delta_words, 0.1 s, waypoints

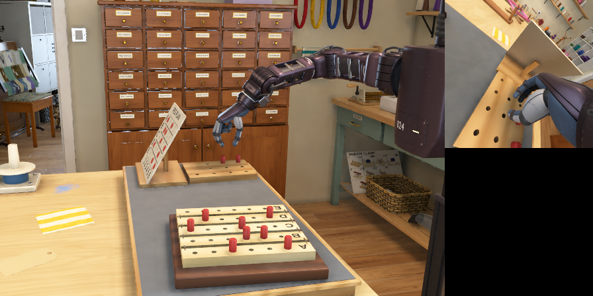R 23 344 1300, 0 100 0, -100 0 -6, 22, tips 13 22 104, 19 57 105, 5 57 105, -8 33 56, -18 33 50. Base. Camera 480, 0 27 96, 100 -2 0

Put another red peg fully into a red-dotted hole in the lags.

R left 11 down 18 away 51 cw 8 close 1i500500500m500499500r500501499l499501500 B500500500
